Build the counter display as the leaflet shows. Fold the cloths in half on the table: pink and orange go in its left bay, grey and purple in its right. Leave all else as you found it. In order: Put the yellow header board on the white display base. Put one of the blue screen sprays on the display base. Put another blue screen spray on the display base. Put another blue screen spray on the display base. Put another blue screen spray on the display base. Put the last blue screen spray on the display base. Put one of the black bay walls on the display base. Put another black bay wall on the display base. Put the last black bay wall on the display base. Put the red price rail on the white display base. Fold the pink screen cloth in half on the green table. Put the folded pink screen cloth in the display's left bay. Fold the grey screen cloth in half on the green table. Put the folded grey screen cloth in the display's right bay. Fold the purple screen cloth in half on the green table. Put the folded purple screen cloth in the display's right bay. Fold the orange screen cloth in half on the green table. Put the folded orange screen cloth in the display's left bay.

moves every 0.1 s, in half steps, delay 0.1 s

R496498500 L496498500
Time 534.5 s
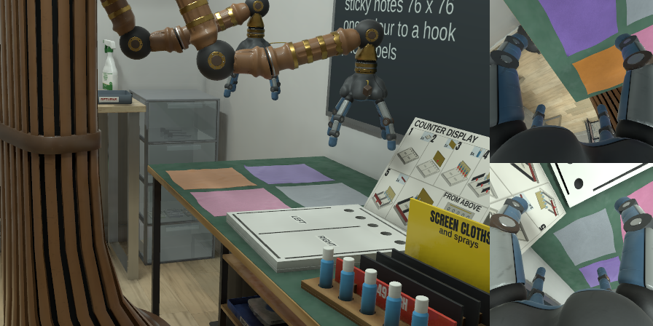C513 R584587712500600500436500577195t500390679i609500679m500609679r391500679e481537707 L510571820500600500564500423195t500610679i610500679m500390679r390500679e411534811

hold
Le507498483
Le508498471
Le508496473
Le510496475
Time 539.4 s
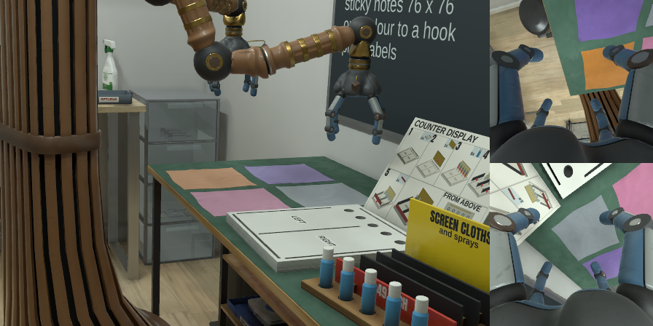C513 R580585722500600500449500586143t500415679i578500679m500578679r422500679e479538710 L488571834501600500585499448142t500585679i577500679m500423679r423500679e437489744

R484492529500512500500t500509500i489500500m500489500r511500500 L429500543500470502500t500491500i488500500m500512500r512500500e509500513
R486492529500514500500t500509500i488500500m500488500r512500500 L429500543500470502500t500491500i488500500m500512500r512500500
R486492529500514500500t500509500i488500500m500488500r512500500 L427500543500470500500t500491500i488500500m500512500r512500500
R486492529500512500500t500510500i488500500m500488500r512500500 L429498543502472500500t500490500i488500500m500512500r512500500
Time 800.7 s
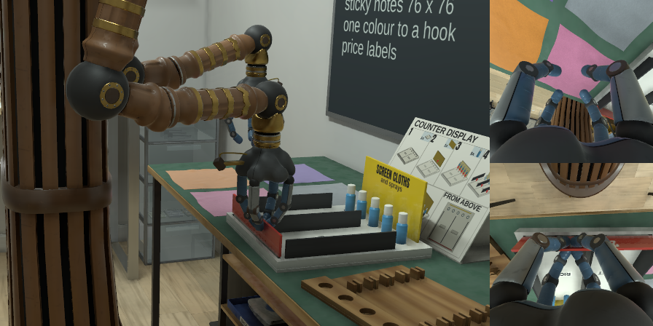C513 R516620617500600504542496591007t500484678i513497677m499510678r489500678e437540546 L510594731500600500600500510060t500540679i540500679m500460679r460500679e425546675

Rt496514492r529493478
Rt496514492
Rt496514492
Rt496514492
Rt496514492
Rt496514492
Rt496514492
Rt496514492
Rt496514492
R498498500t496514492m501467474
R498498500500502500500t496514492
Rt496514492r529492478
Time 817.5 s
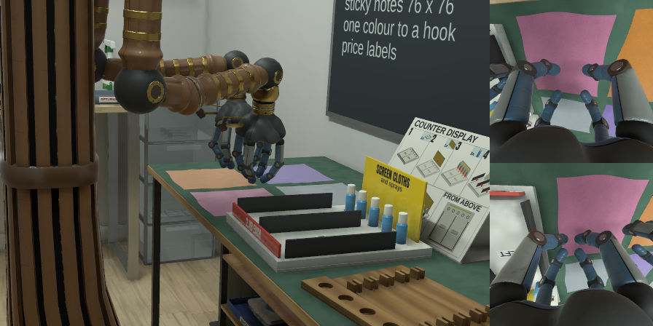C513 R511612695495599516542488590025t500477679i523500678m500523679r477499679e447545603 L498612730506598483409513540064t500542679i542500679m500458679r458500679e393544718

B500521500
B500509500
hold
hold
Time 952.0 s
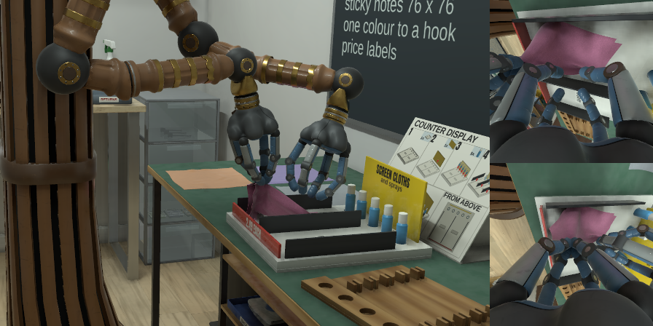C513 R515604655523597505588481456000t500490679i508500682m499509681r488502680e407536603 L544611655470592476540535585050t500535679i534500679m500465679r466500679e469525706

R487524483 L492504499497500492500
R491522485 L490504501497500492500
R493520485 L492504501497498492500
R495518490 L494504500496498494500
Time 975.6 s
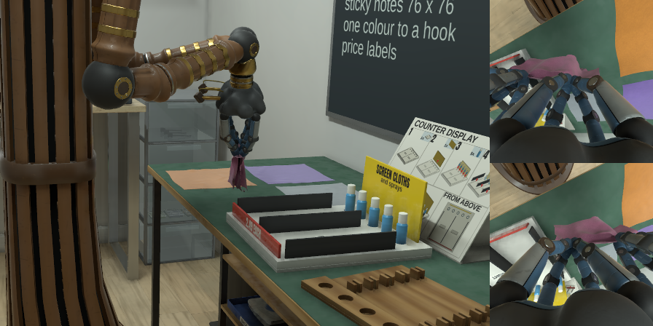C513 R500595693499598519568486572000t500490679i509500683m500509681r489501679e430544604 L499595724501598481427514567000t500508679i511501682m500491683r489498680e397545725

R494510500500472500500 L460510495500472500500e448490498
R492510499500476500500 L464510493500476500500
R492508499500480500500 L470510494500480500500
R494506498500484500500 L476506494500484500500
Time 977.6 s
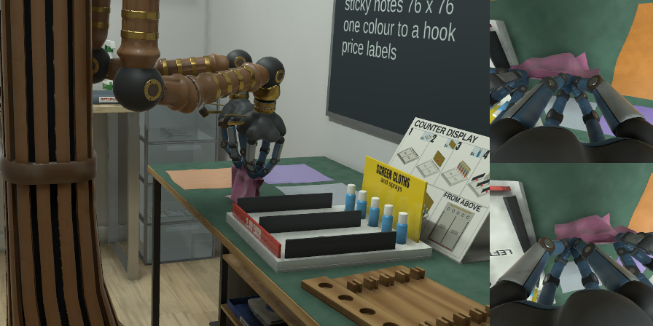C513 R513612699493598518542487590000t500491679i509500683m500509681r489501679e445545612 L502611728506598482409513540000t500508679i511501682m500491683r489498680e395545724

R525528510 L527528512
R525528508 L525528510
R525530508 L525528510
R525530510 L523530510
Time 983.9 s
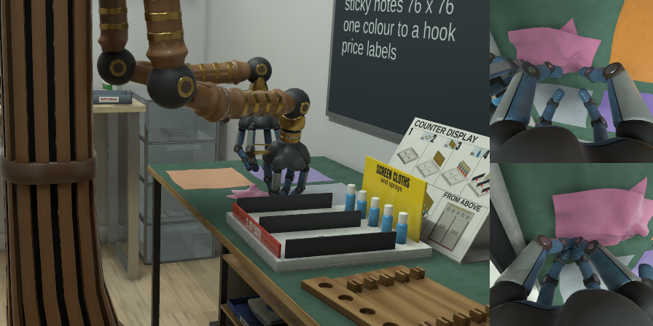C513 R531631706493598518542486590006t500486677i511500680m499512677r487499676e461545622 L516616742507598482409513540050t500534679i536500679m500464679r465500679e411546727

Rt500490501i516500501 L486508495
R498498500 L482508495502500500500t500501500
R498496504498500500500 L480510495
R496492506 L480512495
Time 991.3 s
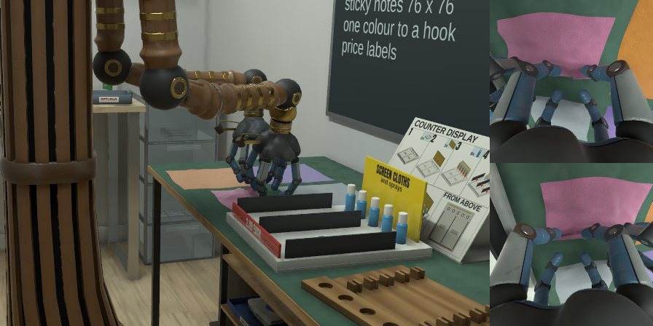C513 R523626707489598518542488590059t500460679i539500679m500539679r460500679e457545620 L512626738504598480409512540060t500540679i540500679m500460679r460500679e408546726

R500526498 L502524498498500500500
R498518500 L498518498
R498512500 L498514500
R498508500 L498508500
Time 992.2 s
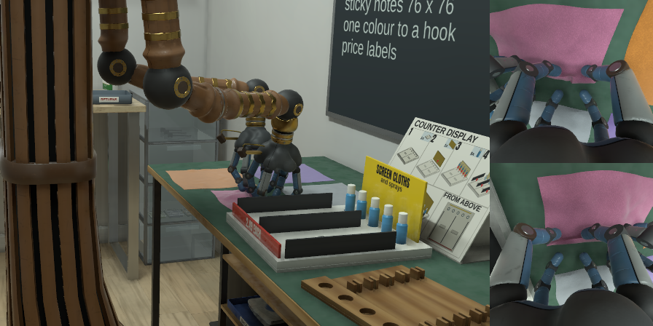C513 R524632707489598518542488590059t500460679i539500679m500539679r461500678e459545621 L513632738503598479409512540060t500540679i540500679m500460679r461500678e411545727

R496500498t500505500i495500500m500495500r503500501 L496500500t500495500i495500500m500504500r504500501
R496502494i495500500m500495500r504500501 L494500502i495500500m500504500
R494502494t500505500i495500500m500495500r504500500 L492502501t500495500i495500500m500504500r505501500
R494502494t500505500i495500500m500495500r505499500 L492502501t500495500i495500500m500505500r505501500
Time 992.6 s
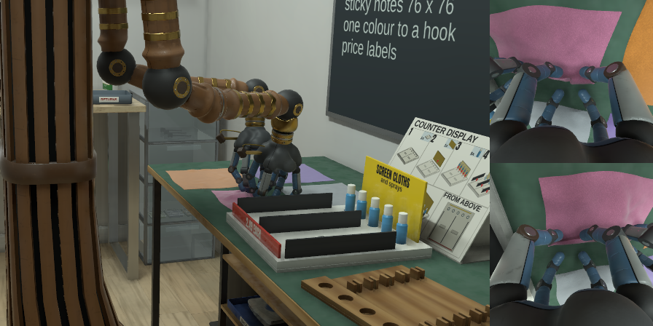C513 R524632706489598518542488590050t500465679i535500679m500535679r465501679e459545621 L513632738503598479409512540052t500535679i535500679m500464679r464499679e411546727

R495502492t500505500i495500500m500495500r504499500 L492500501t500495500i495500500r505501500
R495500492t500505500i495500500m500495500r504499501 L492500501t500495500i494500500m500505500r504501500
R495500492t500505500i495500500m500495500r504499501 L492500501t500495500i494500500m500505500r504501500
R495502492t500505500i495500500m500495500r504500500 L494500502t500495500i494500499m500505500r504501500
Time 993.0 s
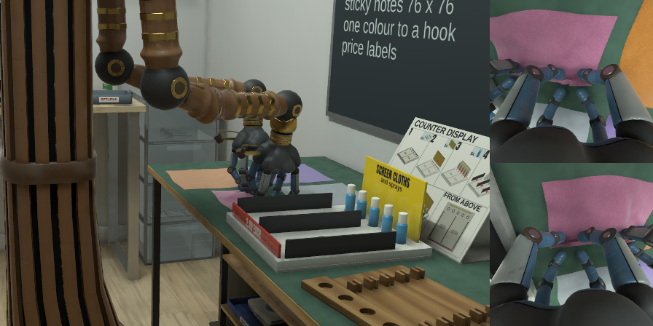C513 R523633705489598518542488590038t500471679i529500679m500529679r470501679e458545620 L511633739503598479409512540040t500528679i529500679m500469679r471499678e410546727

R494502494t500505500i494500500m500494500r505499500 L494500502t500495500i494500499m500505500r504501500
R496502494t500505500i494500500m500494500r505499500 L494500502t500495500i495500500m500505500r504500501
R496500494t500505500i494500499m500494499 L492500501t500495500i495500500m500505500r504500500
R497500492t500505500i494500499m500494499r504499500 L492500501t500495500i495500500m500505500r504500500
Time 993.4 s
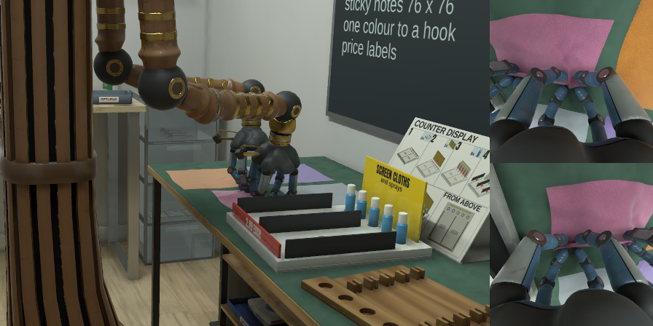C513 R522633704489598518542488590025t500478679i523500679m500523679r477501678e457545619 L510633739503598479409512540028t500522679i523499679m500475679r475499679e409546727

R497500492t500504501i495500500m500495500r504500501 L492500501t500495500i494501500m500505500r505501500
R496500494t500504500i496500500m500496500r504500500 L494500500t500495500i494501500m500505500
R496500494t500505500i495500500m500495500r504500500 L494500500t500495500i494500499m500506500r505501500
R496502494t500505500i495500500m500495500r505499500 L492500501t500495500i493500499m500506500r505500500
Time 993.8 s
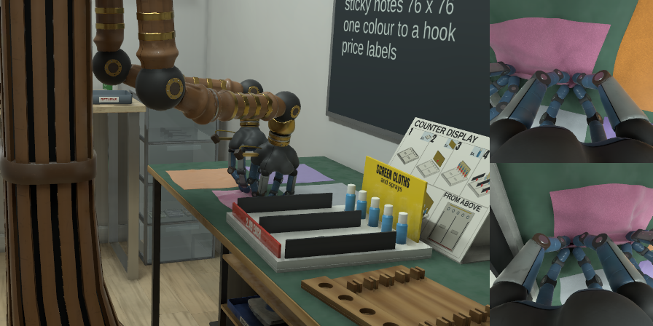C513 R521633703489598518542488590013t500484679i517500679m500517679r481501679e455545619 L509633740503598479409512540016t500516679i517500680m500480679r481500679e408546726

R496500494t500505500i495500500m500495500 L492500501t500495500i494500499m500506499r505500500
R496500494t500505500i494500499m500494499r504499500 L494502502t500495500i494500500m500507499r505500500
Rt500505500i493500499m500493499r505499500 Lt500495500i493500499m500508499r506500500
R498502496t500506500i492500499m500493500r506499500 L496502500t500494500i492501499m500503499r506501500
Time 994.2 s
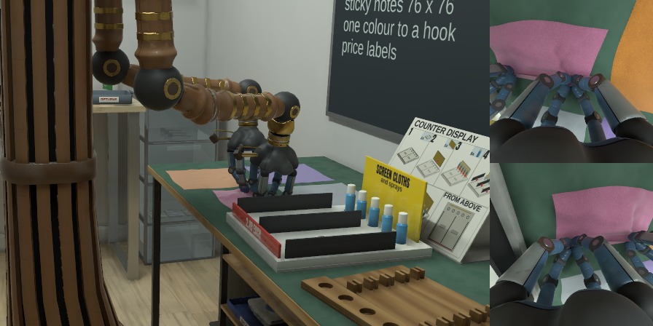C513 R521633702489598518542488590003t500489680i514500680m500512679r485502679e455545618 L508633740504598479409512540008t500511680i513499681m501484681r484499680e407546726

R498502498t500507499i492500499m500493500r504498499 Lt500492499i490501500r503501499
Rt500509499i490499499m500491499r502498498 Lt500491498m500505497r505501497
Rt500506497i489499498m500493497r506498497 Lt500487493i482501489m500519491r517502491
Rt500514492i481500489m499480491r518497491 Lt500481487i472501479m500530483r528503483
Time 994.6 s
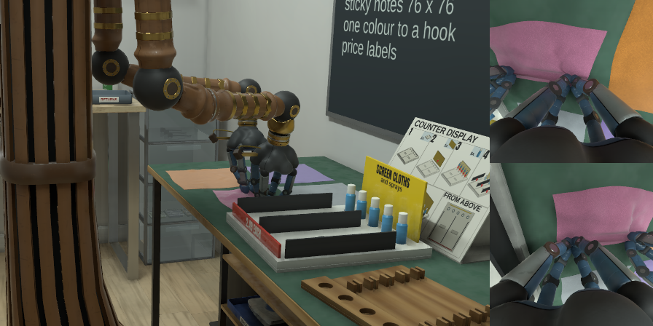C513 R521633701489598518542488590000t500491683i511500683m500511683r485503681e454545618 L507633740504598479409512540005t500508682i511499684m500483681r484497681e406545726

Rt500521486i470500479m500469482r529497483 Lt500476482i464501471m500537476r536504476
Rt500527482i463500472m500462475r535497477 Lt500476484i464500473m501534477r535504477
Ri464500474 Lt500477485
hold
L496502502
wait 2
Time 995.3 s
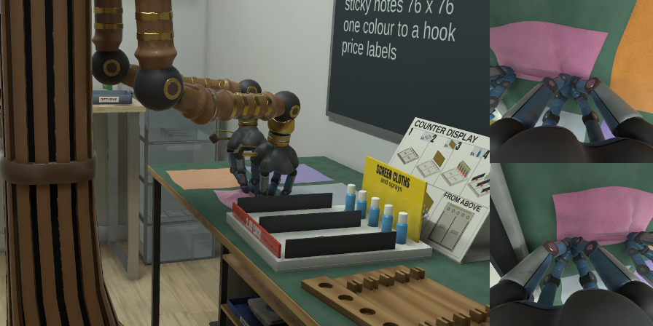C513 R521633702489598518542488590000t500490682i510500682m500509683r488503680e455545618 L508633740504598478409512540000t500507680i511499682m499488680r487495680e407546726

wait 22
R498500498 L498498502
R496494498 L496492502
R496486498 L496484502502500500500
R496478496500500498500 L496478500502500498500
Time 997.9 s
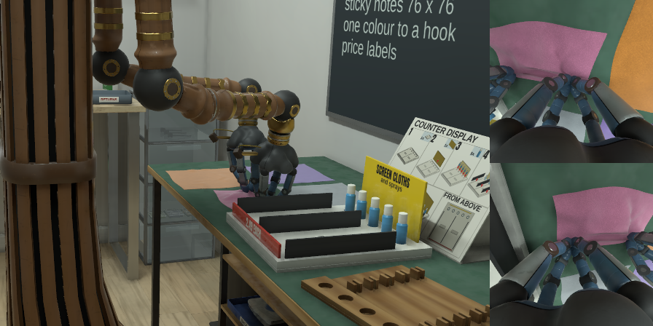C513 R521632702489598518542488590000t500490682i510500682m500509683r488503680e454545618 L507632740503598479409512540000t500507680i511499682m499488680r487495680e406546726

R496474496498500496500 L496474498504500498500
R494474496496500494500 L494472498506500498500
R494474498496500494500 L494472498506500496500
R494478498498500494500 L494476500506500496500
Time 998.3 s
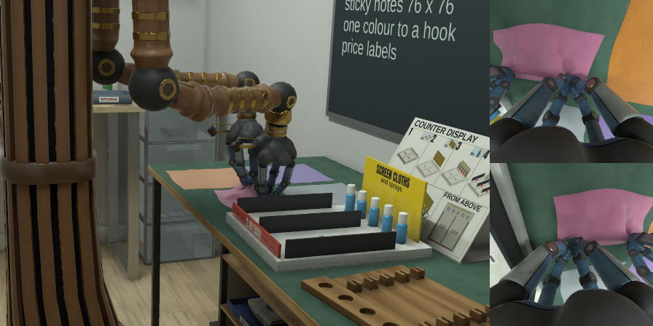C513 R520626701492598517542487590000t500490682i510500682m500509683r488503680e452546617 L507626740505598482409512540000t500507680i511500682m500488680r487495680e403545726

R496486498 L496486500
R498494498498500500500
hold
R500500498
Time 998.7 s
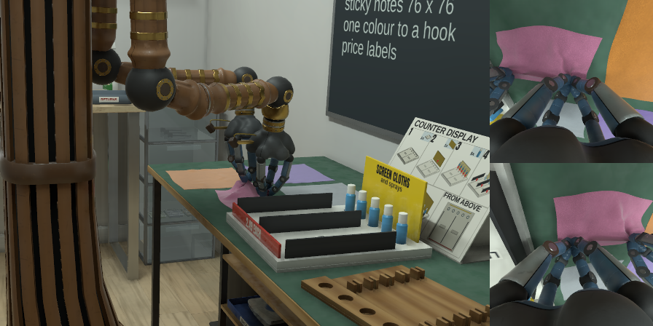C513 R519624701494598517542487590000t500490682i510500682m500509683r488503680e451546616 L506624739506598483409513541000t500507680i511500682m500488680r488495680e401545725

hold
hold
hold
hold
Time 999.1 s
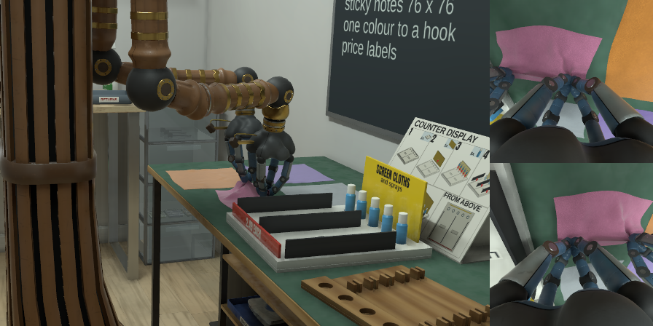C513 R519624701493598517542488590000t500490682i510500682m500509683r488503680e451546616 L506624739506598483409513541000t500507680i511499682m500488680r488494680e401545725

hold
hold
hold
hold
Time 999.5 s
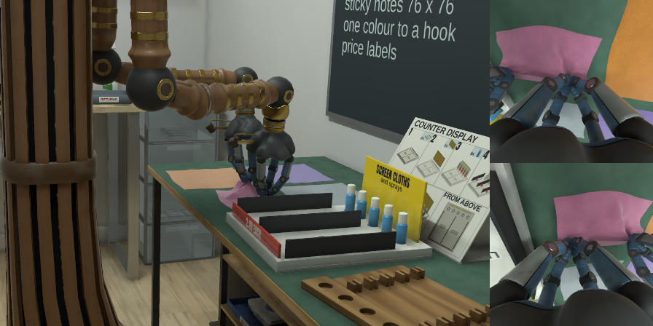C513 R519624701493598516542488590000t500490682i510500682m500509683r488503680e451546616 L506624739506598483409513541000t500507680i511499682m500488680r488494680e401545725

hold
hold
hold
hold
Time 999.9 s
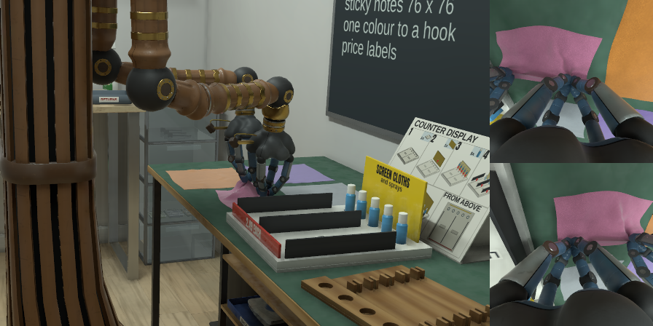C513 R519624701493598517542488590000t500490682i510500682m500509683r488503680e451546616 L506624739506598483409513541000t500507680i511499682m500488680r488494680e401545725

hold
hold
hold
hold
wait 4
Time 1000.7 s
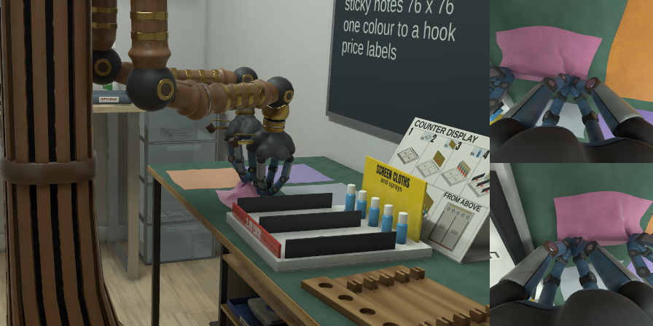C513 R519624701493598516542488590000t500490682i510500682m500509683r488503680e451546616 L506624739506598483409513541000t500507680i511499682m500488680r488494680e401545725

hold
hold
hold
hold
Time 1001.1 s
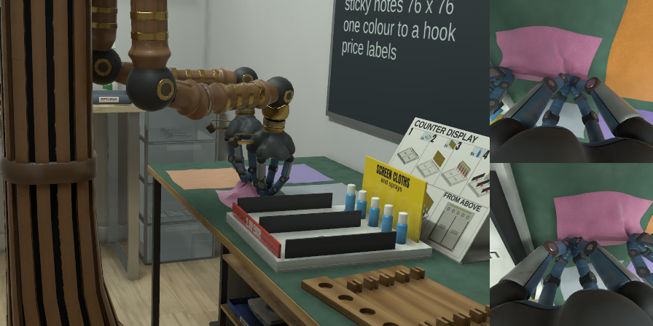C513 R519624701493598516542488590000t500490682i510500682m500509683r488503680e451546616 L506624739506598483409513541000t500507680i511500682m500488680r488494680e401545725

hold
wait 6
Li464500474
hold
hold
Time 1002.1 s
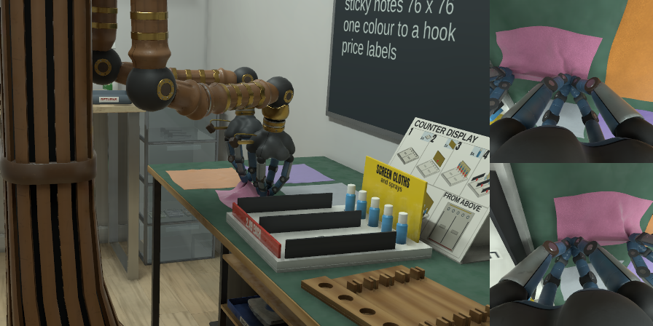C513 R519624701493598516542488590000t500490682i510500682m500509683r488503680e451546616 L506624739506598483409513541000t500507680i511500682m500488680r488494680e401545725

hold
hold
hold
hold
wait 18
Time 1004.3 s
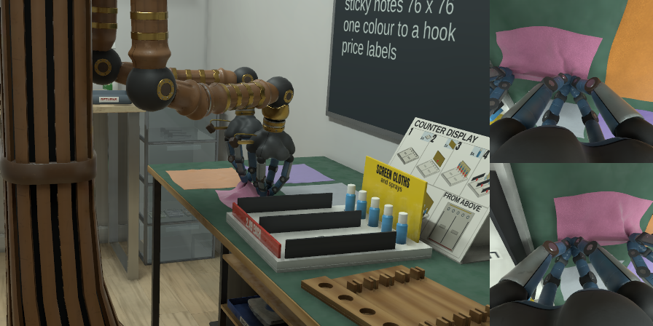C513 R519624701493598516542488590000t500490682i510500682m500509683r488503680e451546616 L506624739506598483409513541000t500507680i512500682m501488680r488494680e401545725

hold
hold
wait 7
R498492498 L496492500
R498486496500502498500 L494484500500502500500
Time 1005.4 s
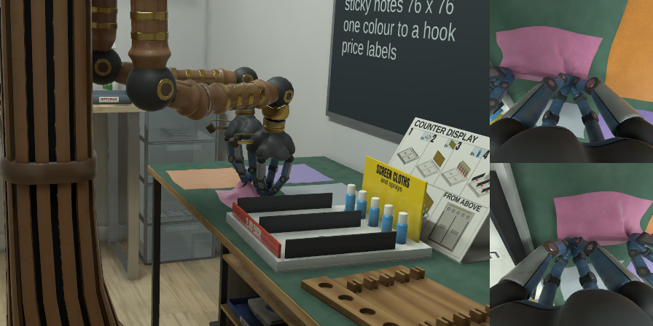C513 R519624701493598516542488590000t500490682i510500682m500509683r488503680e451546616 L506624739506598483409513541000t500507680i512500682m501488680r488494680e401545725

R496478496 L492476499
R494470496500502500500 L492472499502502500500
R490464493498504500500 L492464499502502500500
R491458489498506500500 L494456498500504500500
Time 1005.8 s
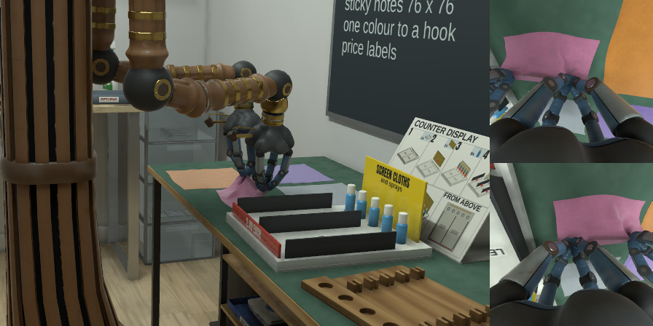C513 R519619701494598517543487589000t500490682i510500682m500509683r488503680e449546615 L505619739506598484410512542000t500507680i512500682m501488680r488494680e400545725

R487450487500508500500 L498448498500508500500
R485444487500512500500 L502444498502512500500
R485446485498516500500 L508446497502516502500
R485454483496518500500 L512452497502520502500
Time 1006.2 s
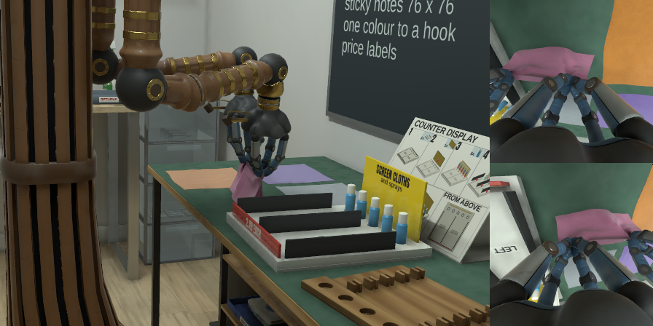C513 R515606698496598517551487585000t500490682i510500682m500509683r488503680e445545612 L505606738505599484414512550000t500507680i512500682m501488680r489494680e401545725

R485464483496520502500 L514460497502520500500
R485468485498522500500 L514468497502520500500
R485474485498522500500 L516472495502522502500
R485480485498522500500 L517476493502522502500
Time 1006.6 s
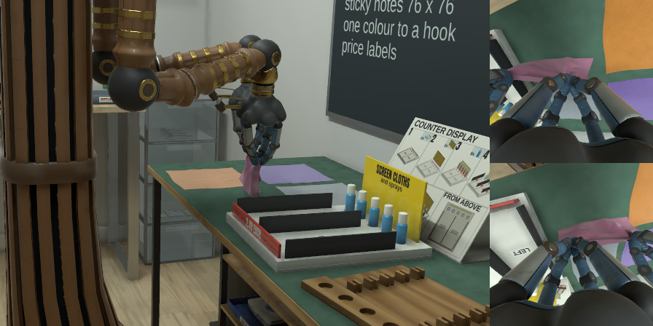C513 R513600696499599517562488577000t500490682i510500682m500509683r488503680e442545611 L508600737502599484422512562000t500506680i512500682m501488680r489494680e405546726

R487484485498522500500 L519482493502520500500
R487488485498522502500 L521488494502520500500
R487490487498522502500 L521488492500522500500
R487492487496522500500 L521490490500522500500
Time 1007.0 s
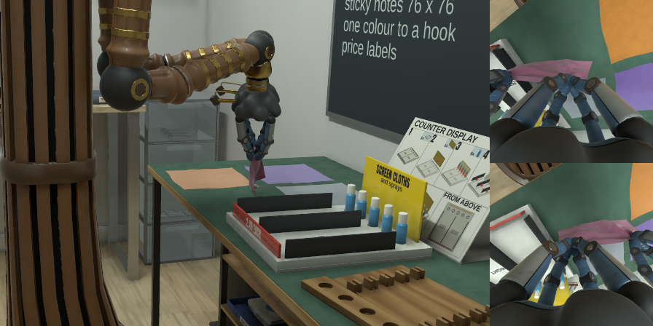C513 R510597694501599516574488566000t500491682i510500682m500509683r488503680e438545609 L512597735499599484433511574000t500506680i512500682m501488680r489494680e411546727

R489492485496520500500 L523492490502520498500m499532478
R489494485498520500500 L523490488502520498500
R489496487498522500500 L523490486502522500500
R489494487498522500500 L523492486502522500500
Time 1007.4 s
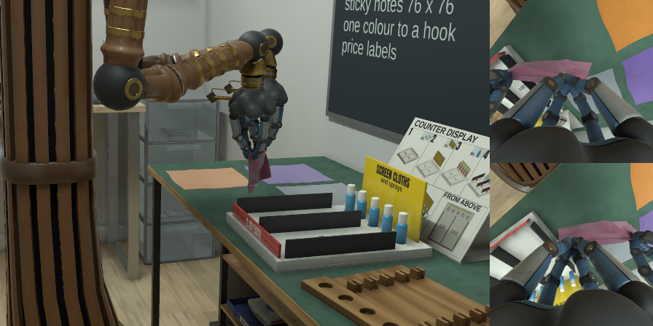C513 R508595691504599515585489551000t500491682i510500682m500509683r488503680e434544607 L518595731496599485448511585000t500506680i512500682m501488680r489494680e419545727

R489494487500522502500 L523494486502520498500
R489496489500522502500 L525494486500520498500
R491496489498522500500 L525492484500522500500
R493496489498522500500 L525492484502522500500
